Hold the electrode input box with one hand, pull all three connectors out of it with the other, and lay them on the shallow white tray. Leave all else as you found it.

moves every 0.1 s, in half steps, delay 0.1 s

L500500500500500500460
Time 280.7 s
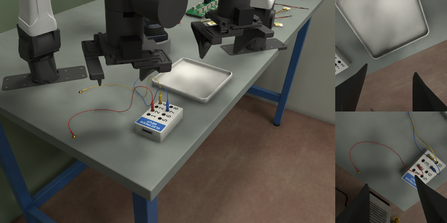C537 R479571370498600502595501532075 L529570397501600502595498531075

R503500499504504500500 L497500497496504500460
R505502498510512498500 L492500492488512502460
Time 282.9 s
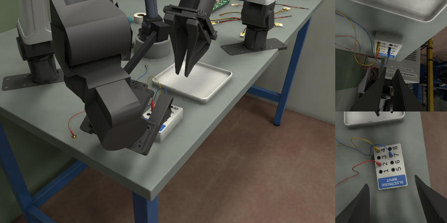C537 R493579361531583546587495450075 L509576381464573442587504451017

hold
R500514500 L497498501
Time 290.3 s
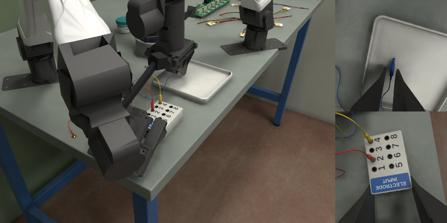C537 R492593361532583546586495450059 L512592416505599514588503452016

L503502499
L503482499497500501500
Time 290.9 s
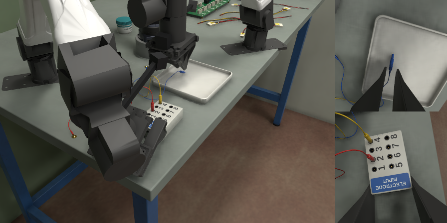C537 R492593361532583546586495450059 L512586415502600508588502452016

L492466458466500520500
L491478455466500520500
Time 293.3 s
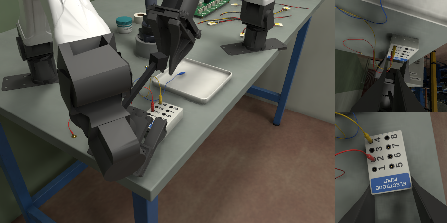C537 R492593361532583546586495450059 L501576383464575444587505451016

hold
hold
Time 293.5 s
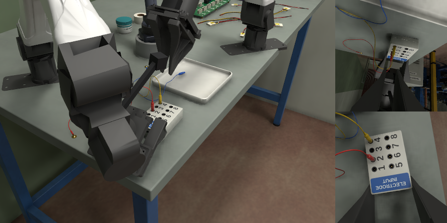C537 R492593361532583546586495450059 L501576383464575444587505451016

hold
hold
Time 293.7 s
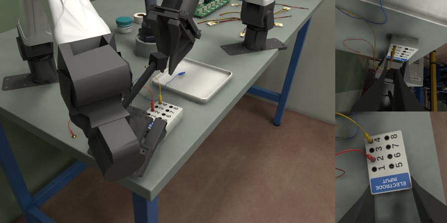C537 R492593361532583546586495450059 L501576383464575444587505451016

hold
hold
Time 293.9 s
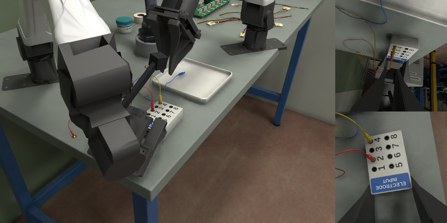C537 R492593361532583546586495450059 L501576383464575444587505451016

hold
hold
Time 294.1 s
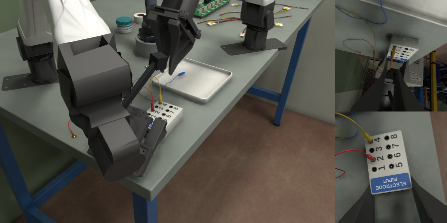C537 R492593361532583546586495450059 L501576383464575444587505451016

hold
hold
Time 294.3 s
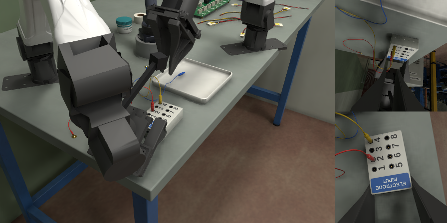C537 R492593361532583546586495450059 L501576383464575444587505451016

hold
hold
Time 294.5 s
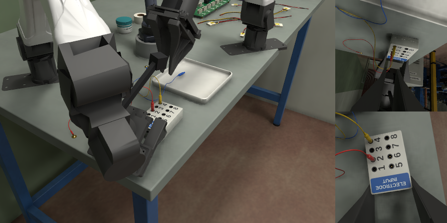C537 R492593361532583546586495450059 L501576383464575444587505451016

hold
hold
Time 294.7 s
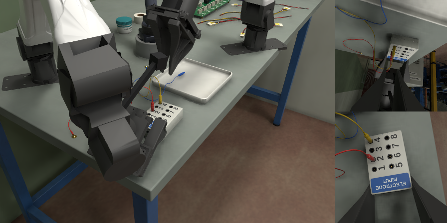C537 R492593361532583546586495450059 L501576383464575444587505451016

hold
hold
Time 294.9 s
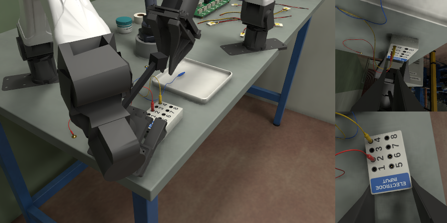C537 R492593361532583546586495450059 L501576383464575444587505451016

hold
L499522491
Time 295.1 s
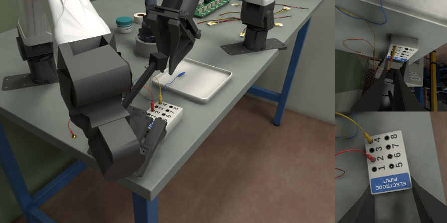C537 R492593361532583546586495450059 L501576383464575444587505451016

L496542483
L490554476
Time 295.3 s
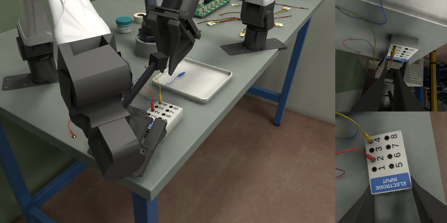C537 R492593361532583546586495450059 L501577383464575444587505451016

L487550475
L487540473
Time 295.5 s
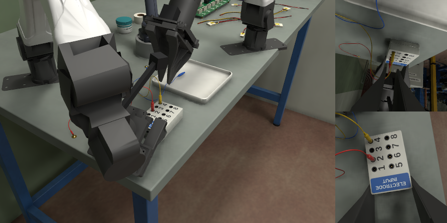C537 R492593361532583546586495450059 L500582381465575444587504451016

L489528474
L491514481
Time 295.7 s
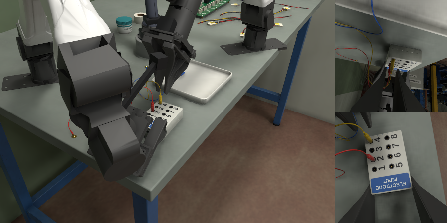C537 R492593361532583546586495450059 L499586379465575444587504451016

L494504489
hold
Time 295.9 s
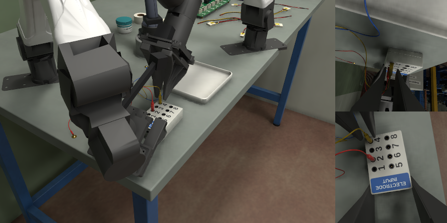C537 R492593361532583546586495450059 L498588377465575444587504451016

L498500495499500502483
hold
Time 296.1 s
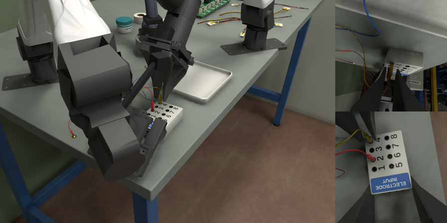C537 R492593361532583546586495450059 L498588377465575444587504451016

hold
hold
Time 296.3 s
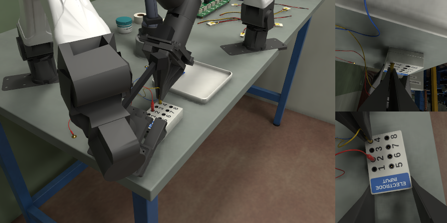C537 R492593361532583546586495450059 L498588377465575444587505451004

L498498495
L496486494497500503500
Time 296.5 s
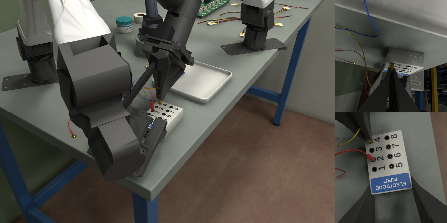C537 R492593361532583546586495450059 L498588377465575444587504451004

L493472491493500506500
L491454485490500509500
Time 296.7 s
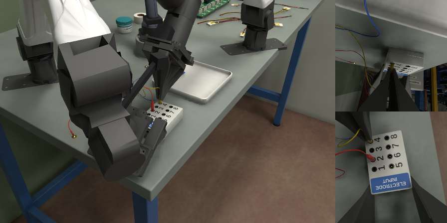C537 R492593361532583546586495450059 L498588377465575444587504451004

L489438480485500511500
L486422477481500514500
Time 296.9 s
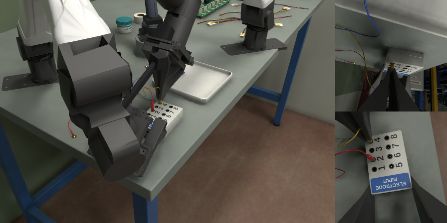C537 R492593361532583546586495450059 L498588377465575444587505451004

L482412475480500516500
L480420476481500514500
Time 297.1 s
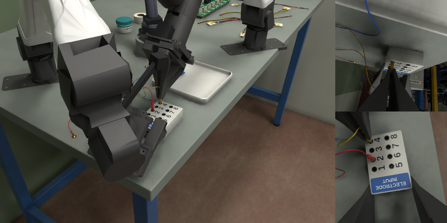C537 R492593361532583546586495450059 L498586377464574443587505451004

L489452480
hold
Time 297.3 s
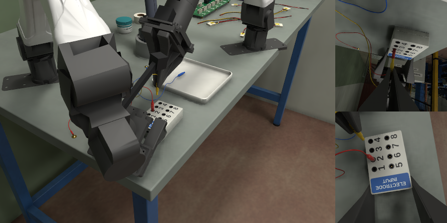C537 R492593361532583546586495450059 L496577375460569439587506451004

hold
hold
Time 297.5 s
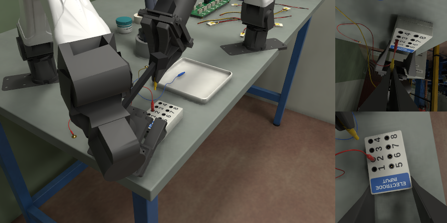C537 R492593361532583546586495450059 L496576374460568438587506451004

hold
hold
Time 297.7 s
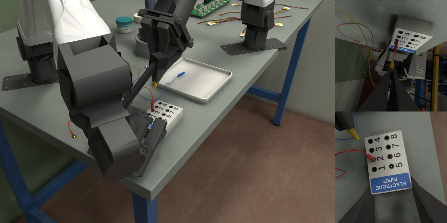C537 R492593361532583546586495450059 L496576374460568438587506451004

hold
L511502520503500497500
